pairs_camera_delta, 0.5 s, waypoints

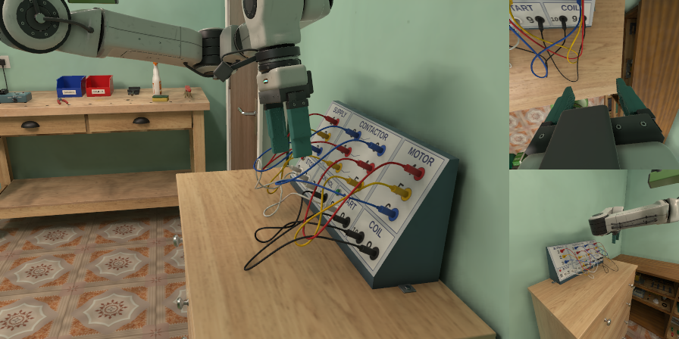R 57 -36 699, 15 98 16, 31 11 -95, 80. Base. Camera 451, 1 -94 -33

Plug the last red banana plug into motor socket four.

done
